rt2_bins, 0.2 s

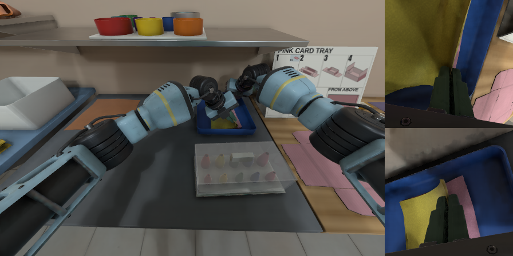R 818 -169 47, 60 22 -77, 2 -97 -26, 2. L 631 -155 48, 18 -64 -75, 2 -76 66, 2. Base. Head 2 44. Camera 216 2 393, 72 2 -70, 3 -100 0

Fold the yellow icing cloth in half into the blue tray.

0 128 121 123 113 128 128 245 129 119 123 134 127 128 255 128 128 128 128 128
